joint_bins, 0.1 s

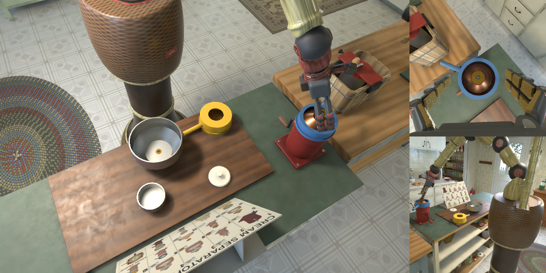R joints 1 41 22 75 38 25 111, 810 66 233, 36 25 -90, 58 -82 0, 132. Torso joints 464. Base. Camera 847 -585 907, -32 42 -85, 76 64 3

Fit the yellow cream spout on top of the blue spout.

130 120 133 136 133 124 123 255 128 128 128 128
